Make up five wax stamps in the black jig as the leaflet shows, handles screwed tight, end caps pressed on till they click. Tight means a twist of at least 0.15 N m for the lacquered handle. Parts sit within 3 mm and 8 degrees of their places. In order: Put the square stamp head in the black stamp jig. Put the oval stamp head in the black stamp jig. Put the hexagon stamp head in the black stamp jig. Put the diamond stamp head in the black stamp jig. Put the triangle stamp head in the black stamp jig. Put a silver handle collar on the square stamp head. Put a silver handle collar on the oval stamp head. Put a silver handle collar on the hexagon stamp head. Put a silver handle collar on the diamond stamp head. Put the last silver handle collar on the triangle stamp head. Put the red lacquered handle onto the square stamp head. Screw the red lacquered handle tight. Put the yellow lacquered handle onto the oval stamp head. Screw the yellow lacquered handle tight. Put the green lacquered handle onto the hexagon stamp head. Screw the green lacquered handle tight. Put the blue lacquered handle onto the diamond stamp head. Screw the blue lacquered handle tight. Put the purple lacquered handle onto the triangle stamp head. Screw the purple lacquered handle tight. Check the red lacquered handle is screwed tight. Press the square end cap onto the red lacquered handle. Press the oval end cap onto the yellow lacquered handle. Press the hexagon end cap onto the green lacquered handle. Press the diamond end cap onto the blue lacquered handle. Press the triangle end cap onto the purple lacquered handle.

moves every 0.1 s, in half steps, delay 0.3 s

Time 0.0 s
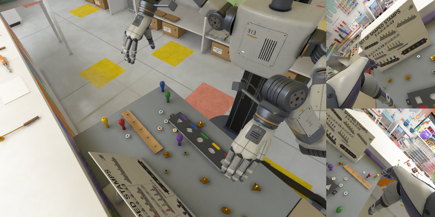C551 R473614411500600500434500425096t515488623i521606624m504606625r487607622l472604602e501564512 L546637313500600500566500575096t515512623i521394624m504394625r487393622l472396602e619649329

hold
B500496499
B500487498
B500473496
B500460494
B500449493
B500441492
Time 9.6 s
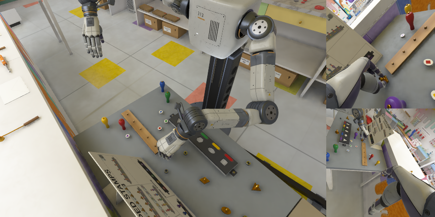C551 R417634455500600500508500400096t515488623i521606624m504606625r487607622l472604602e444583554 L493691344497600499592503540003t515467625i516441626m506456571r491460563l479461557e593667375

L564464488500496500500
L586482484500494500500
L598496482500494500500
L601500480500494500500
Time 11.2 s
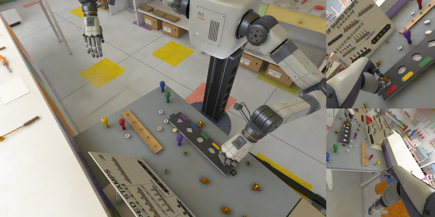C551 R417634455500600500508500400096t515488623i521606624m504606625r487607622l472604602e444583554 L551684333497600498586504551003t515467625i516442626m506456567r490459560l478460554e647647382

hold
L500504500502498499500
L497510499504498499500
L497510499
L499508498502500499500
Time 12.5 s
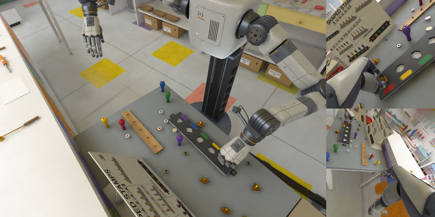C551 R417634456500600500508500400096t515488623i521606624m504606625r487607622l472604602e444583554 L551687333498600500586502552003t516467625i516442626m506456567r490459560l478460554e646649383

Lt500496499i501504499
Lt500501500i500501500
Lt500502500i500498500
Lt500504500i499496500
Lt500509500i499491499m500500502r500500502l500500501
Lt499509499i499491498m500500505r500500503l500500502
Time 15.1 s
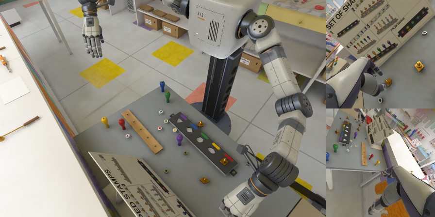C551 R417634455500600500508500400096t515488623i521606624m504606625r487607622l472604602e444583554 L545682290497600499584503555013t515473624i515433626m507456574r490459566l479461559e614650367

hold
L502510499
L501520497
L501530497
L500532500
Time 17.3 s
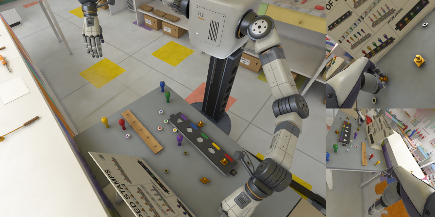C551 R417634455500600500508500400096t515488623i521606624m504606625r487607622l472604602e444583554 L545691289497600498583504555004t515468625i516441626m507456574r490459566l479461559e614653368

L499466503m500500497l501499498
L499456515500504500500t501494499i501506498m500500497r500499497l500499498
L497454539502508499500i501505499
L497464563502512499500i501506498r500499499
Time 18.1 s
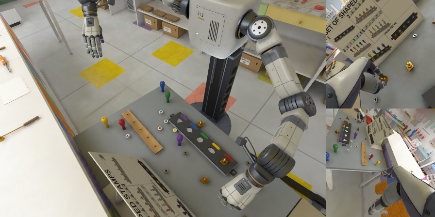C551 R417634455500600500508500400096t515488623i521606624m504606625r487607622l472604602e444583554 L545681299498600498587503549004t515468625i516442626m507456568r490459560l479460554e619651369

L493500598502522499500
L494500600502522499500
L494500600502520499500
L494502596503520501500
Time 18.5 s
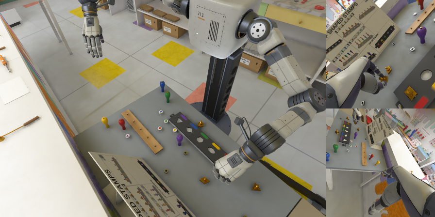C551 R417634455500600500508500400096t515488623i521606624m504606625r487607622l472604602e444583554 L543680319497600498593504536004t515467625i516442626m507456567r490459559l479460554e630652374

L495506587501518502500
L495512563500514500500
L496522537502508499500
L498522513
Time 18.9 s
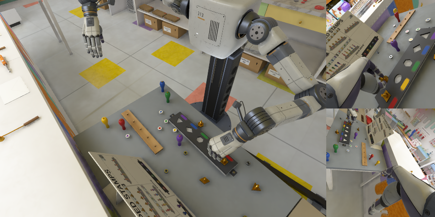C551 R417634455500600500508500400096t515488623i521606624m504606625r487607622l472604602e444583554 L541681340496600499597504522004t515467625i516442626m507456567r490459559l479460554e638651378

hold
L500502500
hold
hold
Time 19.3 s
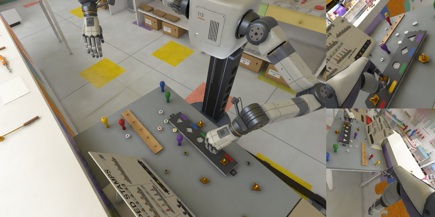C551 R417634455500600500508500400096t515488623i521606624m504606625r487607622l472604602e444583554 L541684347497600500598503517004t515467625i516442626m507456567r490459559l479460554e641652380

L500504500
L500508500498500501500
L500510500
L500508500
L500508500
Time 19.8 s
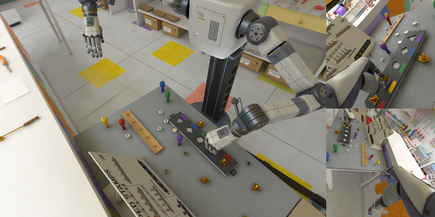C551 R417634455500600500508500400096t515488623i521606624m504606625r487607622l472604602e444583554 L541685347497600500598503517004t515467625i516442626m507456567r490459559l479460554e641652380

L500508500
L500508500
L500508500
L500508500
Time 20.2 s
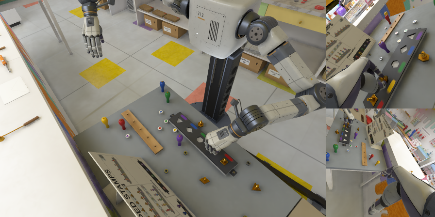C551 R417634455500600500508500400096t515488623i521606624m504606625r487607622l472604602e444583554 L541687347496600499598504517004t515467625i516442626m507456567r490459559l479460554e641653381

hold
hold
hold
Lt500497499i500504499
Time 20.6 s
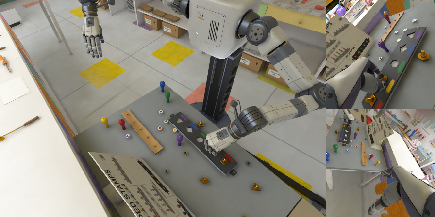C551 R417634455500600500508500400096t515488623i521606624m504606625r487607622l472604602e444583554 L541688347496600499598504517004t516467625i516442626m507456567r490459559l479460554e641653381

Lt501500500i500501500
Lt500502500i500498500
Lt500504500i500496500
Lt499507500i499490499m500500502r500500502l500500501
Lt499505500i499492499m500501503l500500502
Lt500501500i500495500m500501504l500500503
Li500499500m500501504r500500502
L500490500t500499500i500501500r500500502
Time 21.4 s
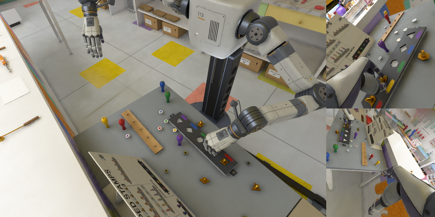C551 R417634455500600500508500400096t515488623i521606624m504606625r487607622l472604602e444583554 L541689347496600499598504517010t516472625i516438626m507456567r490459559l478460554e641653381

L501470502501502502500m499500502l500500502
L497458516500512500500m499499502r500500502
L492458537500530500500r500500502
L488470562499550498500l501501501
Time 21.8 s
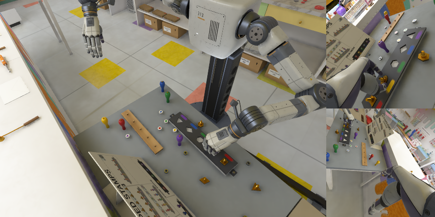C551 R417634455500600500508500400096t515488623i521606624m504606625r487607622l472604602e444583554 L541687347496600499598504517013t515473625i515433626m507457572r490459563l478460557e641653381

L484484580499564498500r500500502
L483496593502574499500m500500501r500501501
L483500595502576499500r500501501
L484502591502574499500
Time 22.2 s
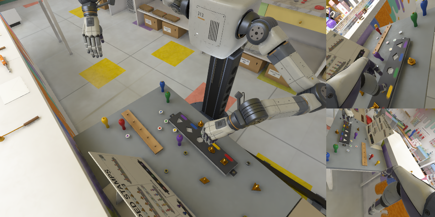C551 R417634455500600500508500400096t515488623i521606624m504606625r487607622l472604602e444583554 L539680356497600499600503491014t515473625i515433626m506457573r490459565l478460559e640650378

L484504585502568499500
L487512564502552499500
L492520537502530499500
L499520515503512501500
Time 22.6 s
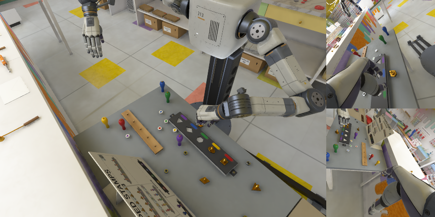C551 R417634455500600500508500400096t515488623i521606624m504606625r487607622l472604602e444583554 L536680375497600501582503442013t515473625i515433626m506457574r490460566l479461559e632654376

L501512504
L500504500500500500500
hold
hold
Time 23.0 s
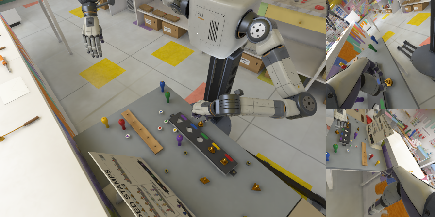C551 R417634455500600500508500400096t515488623i521606624m504606625r487607622l472604602e444583554 L534683382498600503569503428013t515473625i515433626m506457574r490460566l479461559e626658375

L500510500
L500520500
L500530500
L499534498
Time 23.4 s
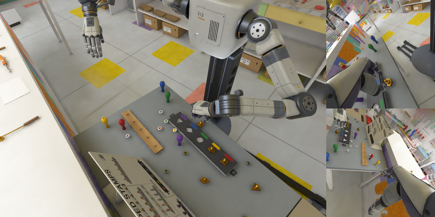C551 R417634455500600500508500400096t515488623i521606624m504606625r487607622l472604602e444583554 L534683382498600503569503427013t515473625i515433626m506457574r490460566l479461559e626658375

L499528498
L500518500
L502510499
hold
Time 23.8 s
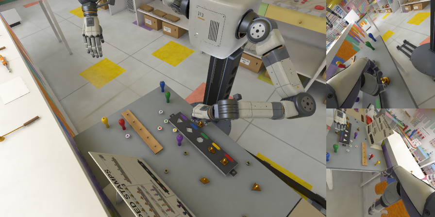C551 R417634455500600500508500400096t515488623i521606624m504606625r487607622l472604602e444583554 L534690382498600503569504427013t515473625i515433626m506457574r490460566l479461559e626660377

L500500500
hold
Lt500494500i500505500
hold
Lt500494500i500506500
Lt500495500i501506500
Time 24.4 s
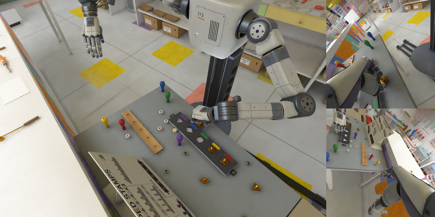C551 R417634455500600500508500400096t515488623i521606624m504606625r487607622l472604602e444583554 L534691382498600503569504428013t515473625i515433626m506457574r490460566l479461559e627661378

Lt500495500i501506500
Lt500498499i500502499
Lt500494498i500506498m500500499r500500499l500500499
Li501506498m500500497r500500497l500500497
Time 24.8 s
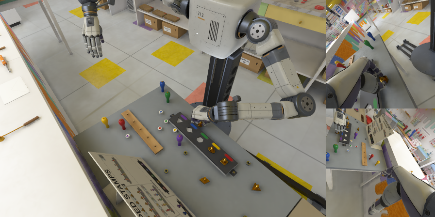C551 R417634455500600500508500400096t515488623i521606624m504606625r487607622l472604602e444583554 L534691382498600503569504428004t515467625i516439626m506457574r490460566l479461559e627661378

Lt500493498i501506498
L500496500i501506498m500500497r500500497
L500490500m500500497r500500497l501499498
L501474496m500500497l501499498
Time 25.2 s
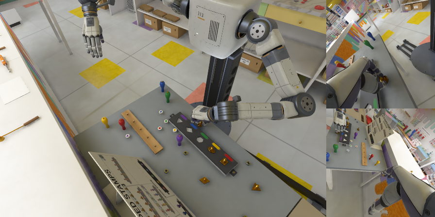C551 R417634455500600500508500400096t515488623i521606624m504606625r487607622l472604602e444583554 L534691382498600503569503428003t515466625i516440626m506456573r490460565l479461558e627661378

L498462490500504500500
L493460464500512500500m500500497r500499498l500499498
L487468435500520500500
L483482411500528500500
